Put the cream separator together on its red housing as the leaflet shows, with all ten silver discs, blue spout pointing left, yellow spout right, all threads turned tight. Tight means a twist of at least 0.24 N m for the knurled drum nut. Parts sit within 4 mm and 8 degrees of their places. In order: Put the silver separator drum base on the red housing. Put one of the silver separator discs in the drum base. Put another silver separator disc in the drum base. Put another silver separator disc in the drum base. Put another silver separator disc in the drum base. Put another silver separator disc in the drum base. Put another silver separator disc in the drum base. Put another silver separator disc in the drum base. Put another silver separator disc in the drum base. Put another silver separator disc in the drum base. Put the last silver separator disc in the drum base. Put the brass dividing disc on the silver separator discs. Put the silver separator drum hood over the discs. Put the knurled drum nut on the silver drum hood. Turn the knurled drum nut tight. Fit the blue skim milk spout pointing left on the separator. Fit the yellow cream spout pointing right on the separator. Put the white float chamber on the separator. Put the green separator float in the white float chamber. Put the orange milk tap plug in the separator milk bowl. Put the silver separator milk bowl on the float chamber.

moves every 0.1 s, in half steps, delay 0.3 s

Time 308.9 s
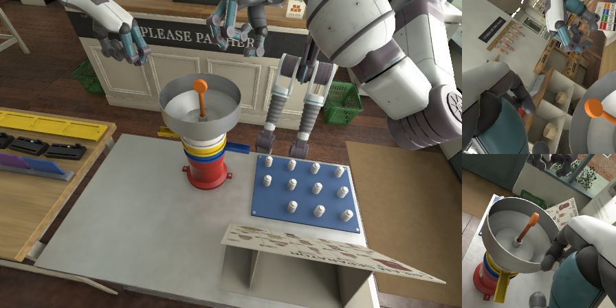C551 R438574383501600499590499456021t524529634i525586635m508555593e417526501 L509560371487590458585532541028t524475633i524408635m509446593e612581341

L542496483537498490500e560464484
L521500491522498493500e532482493
Le512490497
hold
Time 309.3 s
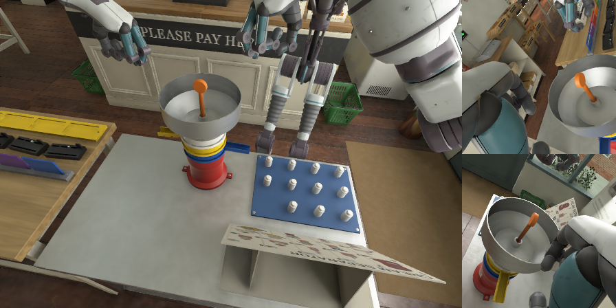C551 R438573383500600499590499456021t524529634i525586635m508555593e417526501 L524560368498600497588503548028t524475633i524408635m509446593e626576338

hold
hold
hold
hold
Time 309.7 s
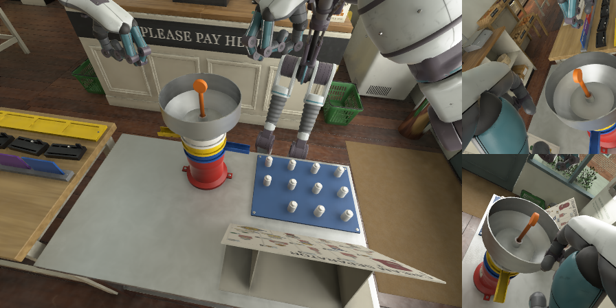C551 R437573383501600499590499456021t524529634i525586635m508555593e417526501 L524560368499600499588501548028t524475633i524408635m509446593e628575337

hold
hold
hold
hold
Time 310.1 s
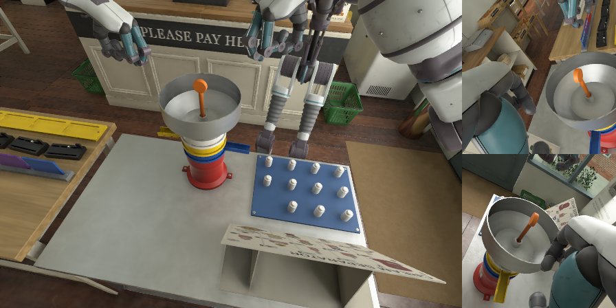C551 R438573383500600499590499456021t524529634i525586635m508555593e417526501 L524560368499600499587501548028t524475633i524408635m509446593e628575337

hold
hold
hold
hold
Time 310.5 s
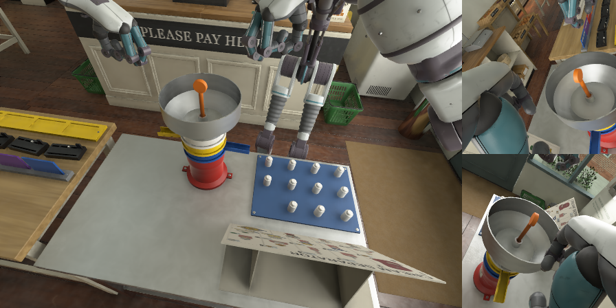C551 R438573383500600499590499456021t524529634i525586635m508555593e417526501 L524560368499600499587501548028t524475633i524408635m509446593e628575337

hold
